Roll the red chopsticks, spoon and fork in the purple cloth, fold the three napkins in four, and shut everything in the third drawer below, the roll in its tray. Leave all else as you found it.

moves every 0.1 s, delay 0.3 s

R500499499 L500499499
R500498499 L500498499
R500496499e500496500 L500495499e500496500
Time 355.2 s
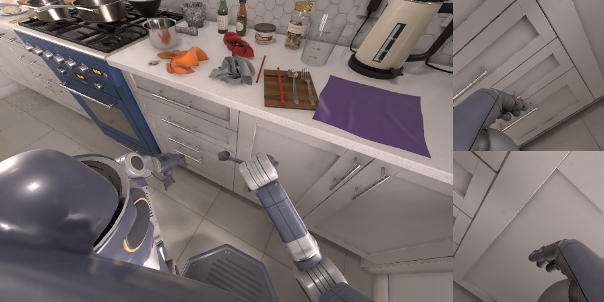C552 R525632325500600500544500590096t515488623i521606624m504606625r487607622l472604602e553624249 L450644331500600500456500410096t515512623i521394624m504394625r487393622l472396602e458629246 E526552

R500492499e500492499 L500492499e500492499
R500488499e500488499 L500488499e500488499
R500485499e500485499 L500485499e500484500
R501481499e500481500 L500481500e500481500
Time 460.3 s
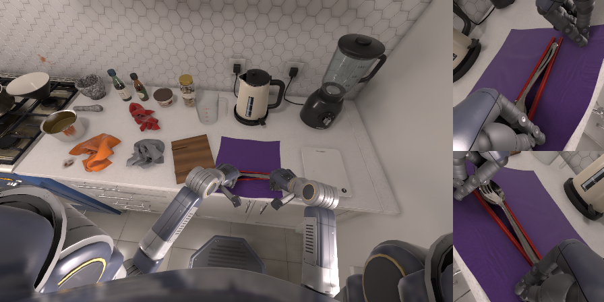C557 R545659308501600498463502593000t514549624i523551626m502546625r488547622l472549610e543625212 L501660312498600498438497422000t516448623i527452625m505461621r490459558l479460553e439628235 E506557

R503502491 L503503490r500499499
R504502491 L503503490r500499499
R504502492499500500500 L503503490499500501500
R503502492498500500500 L503503491
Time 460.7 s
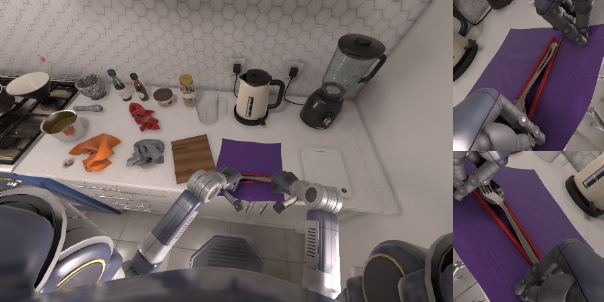C557 R546659305501600497463504593000t514549624i523551626m502546625r488547622l472549610e543624210 L502660309498600497438496422000t516448623i527452625m505460621r490458556l478459551e438627234 E506557

R502502494 L502502493
R502502496 L502503494499501501500
L501503496
hold
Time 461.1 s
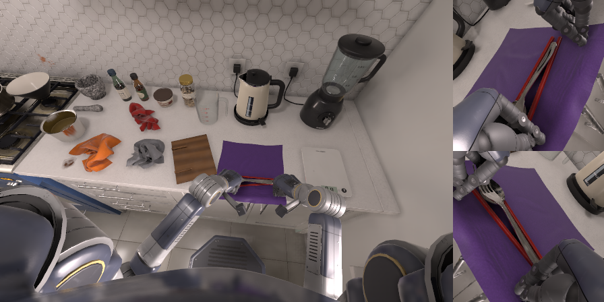C557 R548659302502600496463505593000t514549624i523551626m502546625r488547622l472549610e542623209 L504660306497600497438496422000t516448623i526453625m505460621r490457556l478458551e437627233 E506557

hold
hold
hold
hold
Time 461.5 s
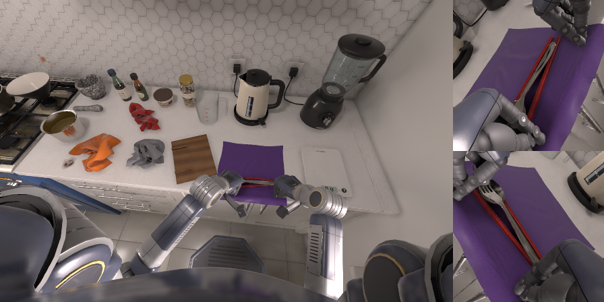C557 R548659301501600495463505593000t514549624i523551626m502546625r488547622l472549610e541623208 L504660305497600497438495422000t516448623i526453625m505460621r490457556l478458551e437627233 E506557

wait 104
R501501498
Rt504523489i496484493m502494496r500501500l500501500 L500501498t502480490i494510495m499503498r500500501l500500501
R500499499t503511495i497490496m502497498r500502500l500502500 L500500498t500492496i495505498m500498501r500501502l500500503
R500496499t501491500i498503499m501509500r500507500l500509500 L500498498t499512501i497494500m501485504r500502506l501502506
R500494499t501493501i497501500m501503500r500503500l500503500 L500495498t498509501i499498500m501490504r500502509l501502507
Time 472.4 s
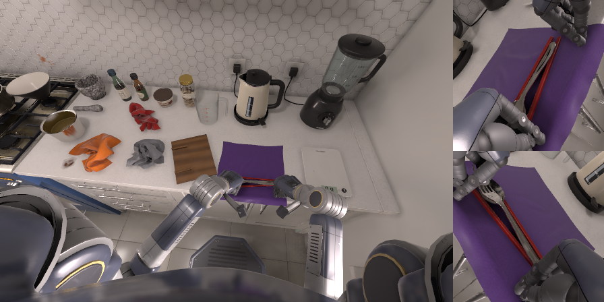C557 R548659301501600495463505593000t514549624i523551626m502546625r488547622l472549610e541623208 L504660305497600496438495422000t516448623i526453625m505460621r490457556l478458551e437627233 E506557

R500494498502501500500t501486501i499507499m500509500r500508500l500508500 L499494497501499499500t499517502i499492500m501483505
R499495495504501501500t501490502i499502500m500506501r500504500l500504500 L497495495503498498500t499514503i499496500m501486506l500501503
R499497490507502502500t501484502i500512501m500509501r500511500l500509500 L494497491506497496500t499521503i499489500m501483505
R498500485510503503500t500495500i500503500r500504500l500504500 L493499488509496494500t498513504i499497500m501486506
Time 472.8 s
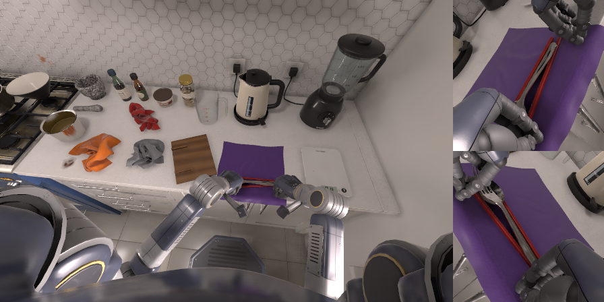C557 R548658301502600495464505593000t514548623i522553626m504550624r488552622l472554610e541622208 L504658304497600496438495422000t516449621i525449625m505459619r490460564l479460558e436627233 E506557

R498502483513503504500t500491500i500508499m500510500r500509500l501507500 L491501485511495493500t499513501i500491500m500487502
R498503483514503504500t500498500i499500499m500504500r500501500l500502500 L490503484512494493500t500504500i500497500m500494501
R498504483513504504500t500492500i500507500m500508500r500508500l500508500 L491503484512494493500t500508500i500492500m500491500
R499505483513504504500t500496500i500503500m500503500r500503500l500504500 L491503485512494492500t500503500i500498500m500497500
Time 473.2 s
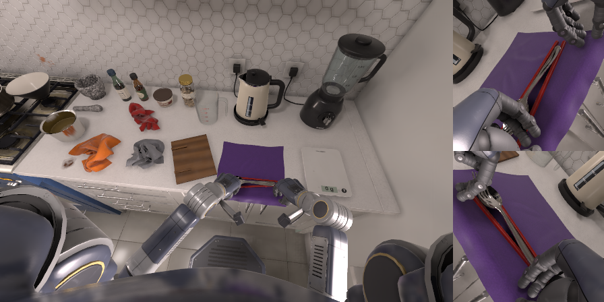C557 R548657298499600505466495594011t515534624i522562626m504558625r488561622l472562610e537617199 L502657302502600504441505419009t515465624i524440625m506443624r490460566l478461560e431624225 E506557

R499505485514503504500t500493500i500507500m500507500r500507500l500508500 L491504487512495492500t500507500i500494500m500493500
R500504487514503505500t500497500i500503500m500503500r500502500l500503500e513476476 L493504489512496493500t500503500i500497500m500497500
R501505492514503505500t500494500i500506500m500506500r500506500l500506500 L496505493513496493500t500506500i500494500m500494500
R502507497514503504500t500497500i500503500m500503500r500503500l500503499 L498507496513497493500i500497500m500497500
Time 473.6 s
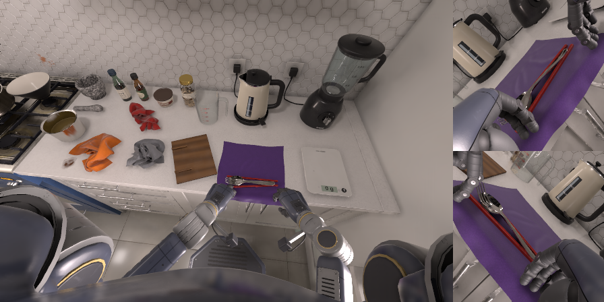C557 R547658292494597525472474593024t515527624i521566626m504566625r488567622l472569610e534604185 L498658296512597522450525417025t515473624i524433625m506433625r490460566l478461560e423613209 E506557

R502508500515502503500t500494500i500505500m500505500r500505500l500505499 L500507499514498493500t500505500i500495500m500495500
R501507502516502503500t500497500l500503500 L500507502514498492500m500497500e568482488
R500506504516502504500t500495500i500505500m500505500r500505500l500505500 L499507504515498492500t500505500i500495500m500496500e547494501
R500506504516501504500i500503500r500503500l500503500 L498507504515497493500e527504508
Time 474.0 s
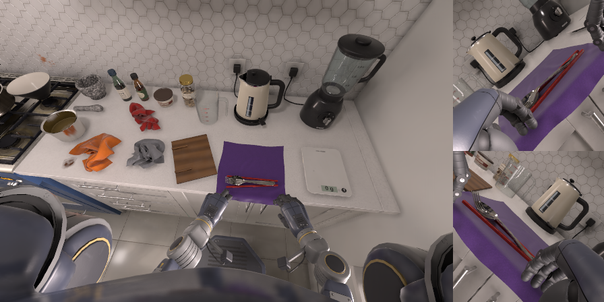C557 R547661289489589544478454586035t515522624i521572625m504572625r488573622l472575609e537597178 L496660294520589540459545421036t515478624i524428625m506427625r490460566l478461560e439600190 E506557

R500506504515501503500t500497500i500503500r500503500l500502500 L498506504514497494500m500497500e512510510
R501506504513501502500i500501500l500501500e500513512 L498505505512498494500e503514510
R501505505509501502500e505511508 L498504506508498496500m500499500e501513509
R501503507505501501500e504508506 L499503508505499498500e501510508
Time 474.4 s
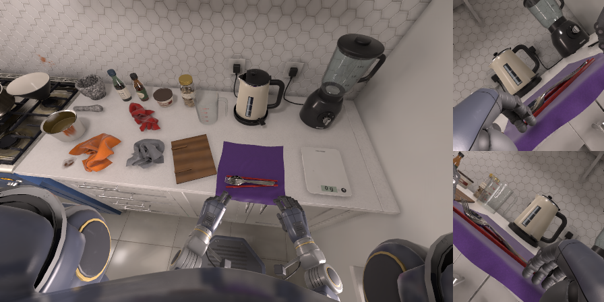C557 R547663290486575564484434574045t514517624i521577626m503577625r488577622l472580609e527602185 L496663295527576559467565431045t515483624i524423625m506423626r490460566l478461560e461596188 E506557

R500500509e502506506 L501501509
R500500510 L501500510
R500500510 L500499510500500499500
R500499509 L500499510
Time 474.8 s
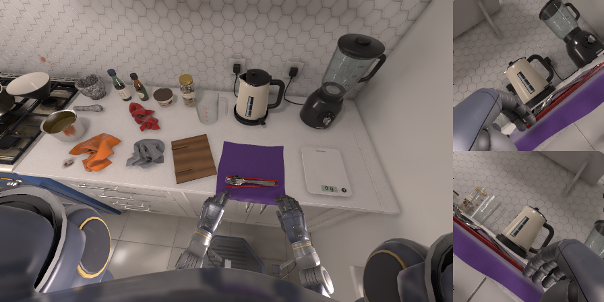C557 R547665293486565575487424563047t514516624i521578626m503578625r487579622l472581609e527607190 L496664298530565570473576440048t515484624i524422625m506421626r490460566l478461560e463601192 E506557

R500499509 L501499509
R500499509 L501499508
R500500507 L500500506
R500500504 L500500504
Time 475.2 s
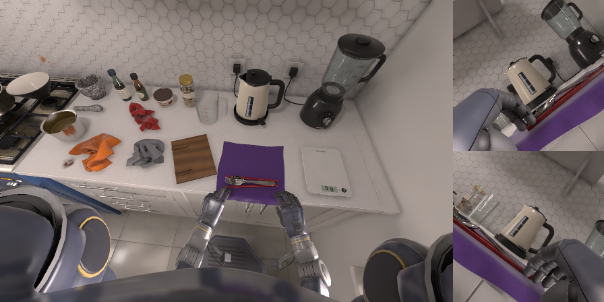C557 R548665297486565575487424563047t514516624i521578626m503578625r487579622l472581609e528608191 L496664302530565570474576441048t515484624i524422625m506421626r490460566l478461560e462603194 E506557

hold
hold
hold
R500499500t501503500i500498500m501499500r500498500l500498500 Lt500497500i500501500m500502500
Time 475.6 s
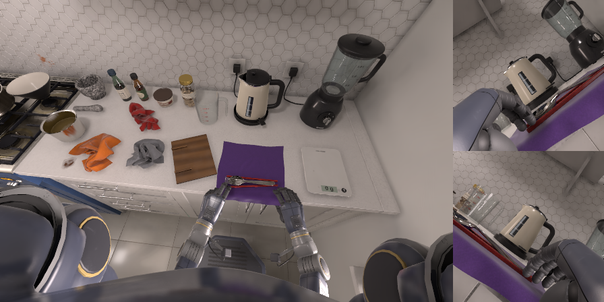C557 R548664300486565575487424564047t514516624i521578626m503578625r487579622l472581609e529609192 L497664304530565570474576441048t515484624i524422625m506421626r490460566l478461560e462605195 E506557

R500499499t501508499i500496499m501498499r500495500l500495500 L499499500t501493499i499504499m500504499r500500499l501499499
R500499499t500501500i500499500m500499500 L499499499t500499500i500501500m500501500r500500501l501500500
R500498499t500505500i500498500m500498500r500495500l500495500 L499498499t500496500i500503500m500503500r500500499l500500499
R500498499501499501500t500505500i500498500 L499498499t500492499i500504500m500505499r500500497l500500498
R500498498i500496500m500498500r500497500l500497500 L499498499l501500497
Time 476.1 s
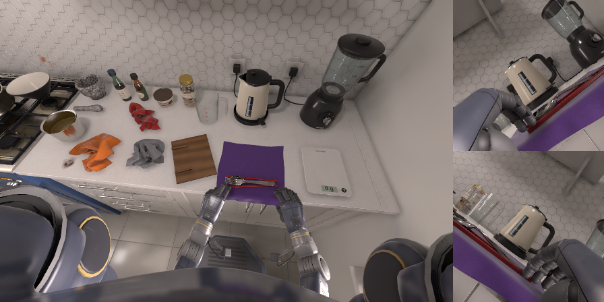C557 R548664299486565575487424564041t515520624i521575625m504577625r488576622l472577609e529609192 L496664305530565570474576441041t515480624i523425625m506424625r490460565l479461559e462605195 E506557

R500498499500500500500t500506499i500496500m500497500r500497500l500497500 L499499499t500500501i500502500m500503500r500500502l500500501
R500498499t500505499i500496500m500497500r500497500l500497500 L499499499t500500501i500504500m500503501r500500503
R500498499t500505499m500497499r500497500l501497500 L499498499t500499501m500503501
R500498499i500497500m500497500r500497500l501497500 L499498499t500496500i500504500m500504500
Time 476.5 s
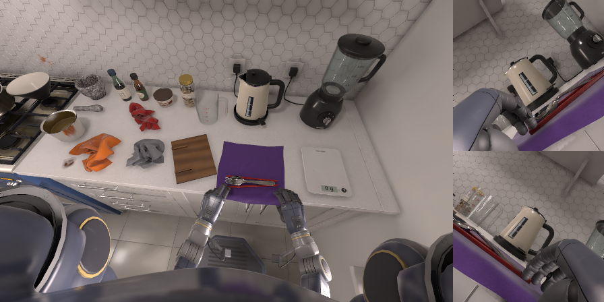C557 R548663299485564575487423563035t515523624i521573625m504575625r488571622l472573609e529609192 L496663304530565570474576441030t515473623i523428625m506428624r490460563l479461557e462604194 E506557

R500498499t500504500r500497500 L499498499t500496500i500504500m500505500
R500498499i500498499m500498500l500498500 L499498499t500496500i500504500m500505500
R500498499t500503500i500498500m500498500r500498500l500498500 L499498499t500496500i500504500m500505500
R500498499t500503500i500498500m500497500r500498500l500497500 L499498499t500496500i500504500m500505500
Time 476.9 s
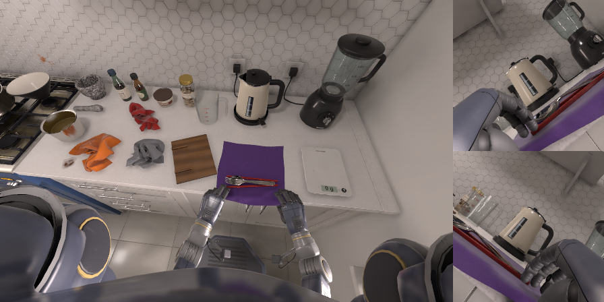C557 R548663298485564575487424563027t516528623i521569625m504571625r488567622l473569609e529609191 L496662304530565570474576441026t515473624i524432625m506432625r490460566l478461559e461604194 E506557

R500498499t500503499i500498500r500498500 L499499499t500496500i500504500m500504500
R500498499t500503500i500497500m500497500r500497500l500498500 L499499499t500496500i500504500m500505500
R501498499500500501500t500503500l500498500 L499498499t499496500i500504500
R501498499t500504499i500497499m500498499r500498500l500498500 L499498499501500500500t499496500i500504500m500505500
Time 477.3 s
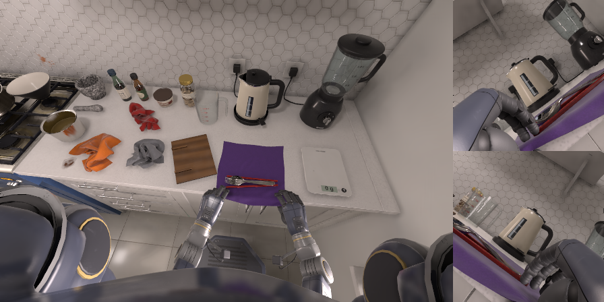C557 R548662298485564575487424563022t516531624i521566625m504568625r488565622l473566609e528608191 L495661303530565570474576441015t515468624i524437625m506439625r490460566l478461559e461603193 E506557

R500498499m500498499r500498500l500497500 L499498499t500496500i500504500m500505500
R500498499i500498500m500498500r500498500 L499498499t500501500i500504500m500505500
R500499499t499501500 Lt500501500i500504500m500505500
Rt499502500i500499500 Li500505500m500505500
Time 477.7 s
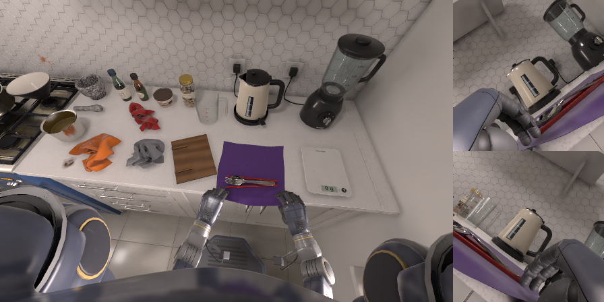C557 R548661297484564575488423563014t516535623i521562624m504565624r488562622l473563609e528607190 L495661303530564570474577441004t515463625i524443625m506445625r490460566l478461559e461603193 E506557

Rt500503500i500498500m500498500r500499500 Li500505500m500505500
Rt499499502i500498501m500496501r500495500l500495500 Li500505500m500504500
Rt499494502r500495500 Li500505499
R500499500i500497500m500496500r500494500l500495500 Lt500493498i499503499m500504498r500500499
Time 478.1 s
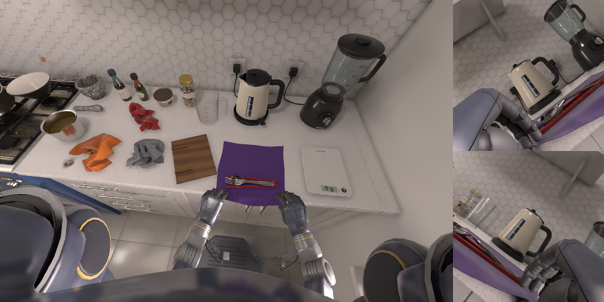C557 R548660297484564575488423563011t516536623i521561624m504564625r488560622l473562609e528607190 L495660302530564570474577441000t515464625i524448626m506450626r490460566l478461559e461602192 E506557

Ri500495500m500494500r500494500l500495500 Lt501487496i498504498m499506496r500500497l501500498
Ri500495500r500494500l500495500 Lt502483494i498505497m499508495
R499500500i500495500m500495500r500494500l500495500 Lr500500497l501499497
Ri500494500m500494500l500495500 Lr500500497
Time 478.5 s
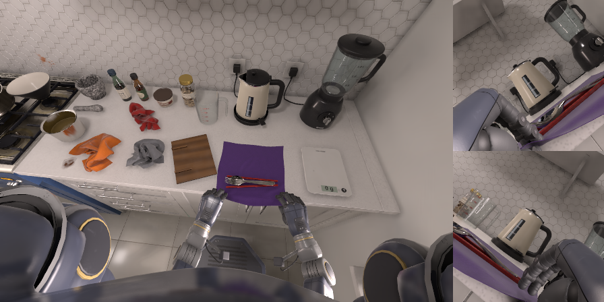C557 R549660297484564575488423563012t515531625i521558625m504559625r488554622l472556609e528607190 L495660303530564571474577441000t515464624i523452625m507452626r490460565l478461559e461602192 E506557

Ri500495500m500494500 Lr500500497l501500498
Ri500494499m500494500 Lr500500497l500500498
Rt501506499m500499499 Lr500500497l500500498
Rt501512497i499495498m500499498 Ll500500498
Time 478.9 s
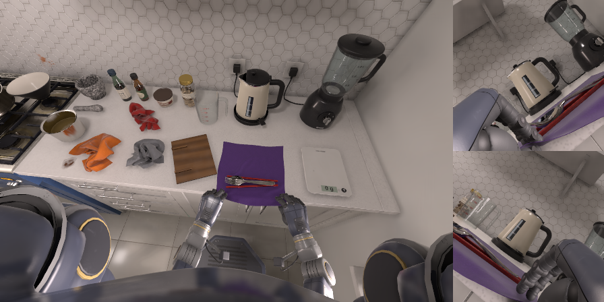C557 R548660297484564575488423563006t515531625i521552626m504552626r487548622l472550609e528607190 L495660303530564571474577441000t515463624i523453625m508453625r490460562l479460556e461602192 E506557

R500500501t502517496i499494498m500498498 Lr500499498l500499498
Rt501514496i499494498m500497499 Lr500499498l500499498
Rt501510497i499494498m500498499
Rt501506498i500496498m500498499 Lr499499499l500499499
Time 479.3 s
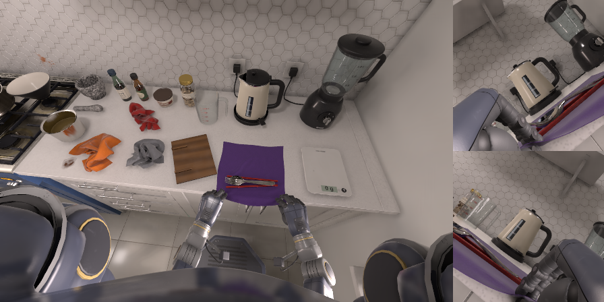C557 R548660297484564575488423563000t515536624i521548625m504549624r488547622l472549609e528607190 L495660302530564571474577441000t515463624i523453625m508453625r490460559l479460553e461602192 E506557

Ll500499499
Lr500499499
Rm500498500 Lr500498499
hold
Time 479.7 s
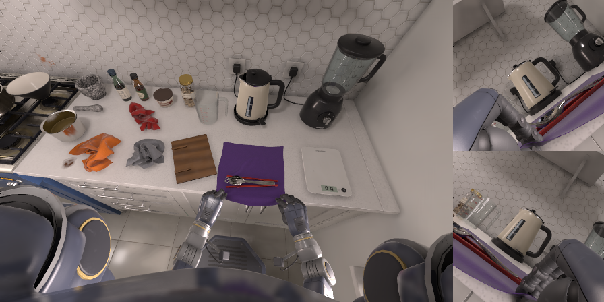C557 R548660297484564575488423563000t515537624i521548625m504549625r488547622l472549609e528607190 L495660303530564571474577441000t515463624i523453625m508453625r490459557l478459552e461602193 E506557

L500500500
R500498501 L500499500499500500500
R500496501499500499500 L500496500498501500500
R500494501497500499500 L500493501497501501500
R499492501496500499500e506494492 L500492501496500502500
R499491502495500499500 L500491502494500502500
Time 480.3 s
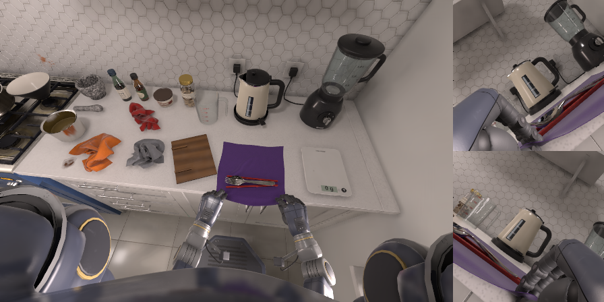C557 R548660297484564575488423563000t515536624i521548625m504548625r488547622l472549609e528607190 L495660302530565570474576441000t515463624i523453625m508453625r490457556l478458551e461602192 E506557

R500491503493499498500t501507498 L500491503493500503500
R500491504491499498500i499495498 L501491504492500503500
R500492505490500498500t500505499i499496499 L501492506491500504500
R500493507489500497500 L500493507490500505500
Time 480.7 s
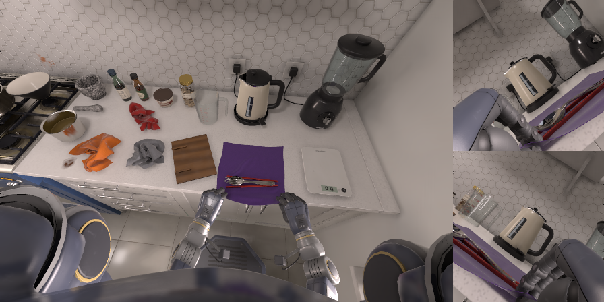C557 R548657297485570570486428568000t515537624i522548625m504548625r488547622l472549609e531604185 L495657303529571565472571435000t515463624i523453625m508453625r490457556l478458551e457600190 E506557

R500493508489499497500 L500493507490500504500
R500493508489500498500t501506498 L500493507490500504500
R500492508490500498500i500496498 L500494507490500505500
R499491509491500498500e514508506 L500494507490499505500
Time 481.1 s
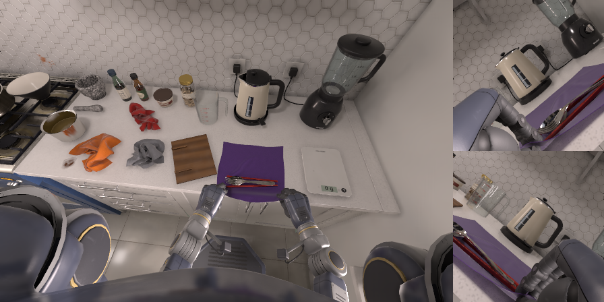C557 R549654299487579560483439577000t515537624i521548625m504548625r488547622l472549609e538603182 L495654305525579555468561427000t515463624i523453625m508453625r490457556l478458551e450602190 E506557

R499493509490500498500e489514513 L500495507490499504500
R500496509489500498500 L500496508490500504500
R501497509488500498500 L500497509489500504500
R502498510488499499500 L501497509489500504500
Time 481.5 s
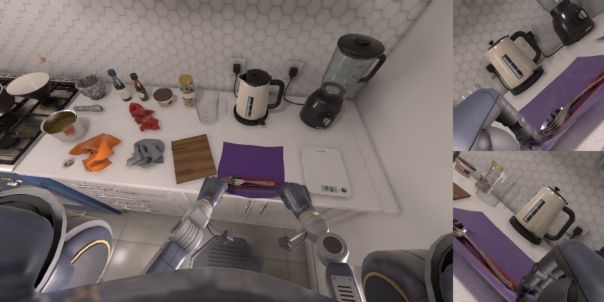C557 R548651302489587547481451585000t515537624i522548625m504548625r488547622l472549609e551604182 L495651307519588543465547419000t515463624i523453625m508453625r490457556l478458551e433610200 E506557

R502498510488499499500 L502497509489501503500
R502498510489499499500 L502497509489501503500
R502498510489499498500 L501498508489500504500
R500498510489499498500 L500498509490500504500
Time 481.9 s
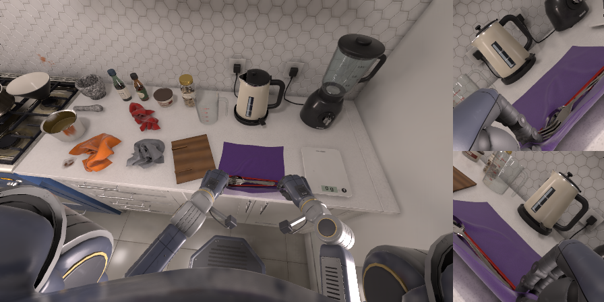C557 R549650306491594532479467592000t515538624i522549625m504548625r488547622l472549609e544613191 L496650310515595529462532413000t515463624i523453625m508453625r490457556l478458551e429618212 E506557

R500498511489500499500 L500498509490500503500
R500499511489500499500 L501498509489500503500
R501499511489499499500 L501499509489500503500
R501501511490499499500 L501499509490501503500
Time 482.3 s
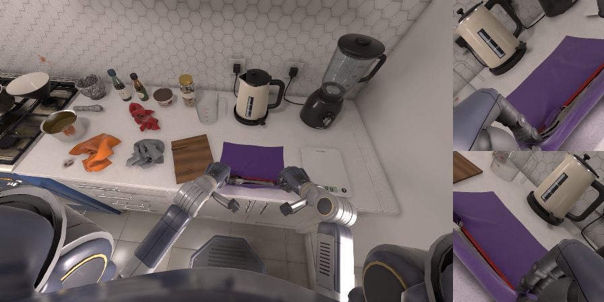C557 R549649310493599514477485596000t515538624i522549625m504548625r488547622l472549609e546623208 L496649314509599511460514409000t515463624i523453625m508453625r490457556l478458551e436625227 E506557

R501501511491499499500 L501499509491500502500
R500502510491499499500 L501500509491500502500
R500502509491499499500 L500500508491500502500
R500502508492500499500 L500500507493500502500
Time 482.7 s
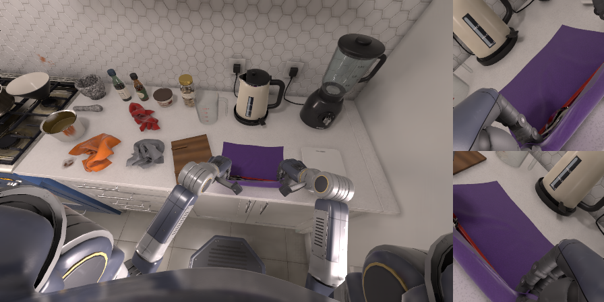C557 R550649314494600499477499597000t515538624i522549625m504548625r488547622l472549609e548627220 L497649317506600497460500409000t515463624i523453625m508453625r490457556l478458551e441628236 E506557

R500502507494500499500 L500500506494500502500
R500501505496499499500 L500500503496500502500
R500500502498499500500 L500500501498500501500
R500499500499500500500 L500500500
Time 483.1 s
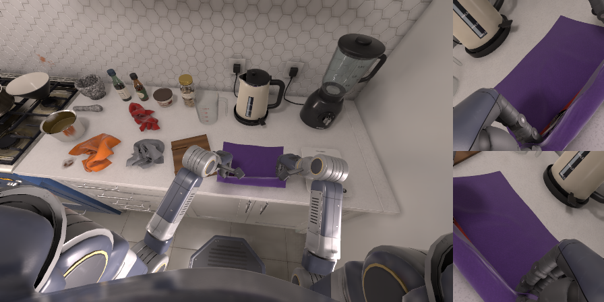C557 R550650318496599486476513596000t515538624i522549625m504548625r488547622l472549609e550629232 L497649320503599485460487409000t515463624i523453625m508453625r490457556l478458551e445629247 E506557

hold
hold
R500500499
hold
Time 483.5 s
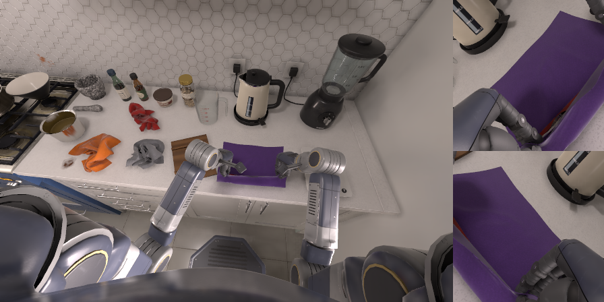C557 R550650320496598481475517595000t515538624i522549625m504548625r488547622l472549609e551629237 L497649321501598480460482410000t515463624i523453625m508453625r490457556l478458551e447629251 E506557

hold
R500500498
hold
R500499498
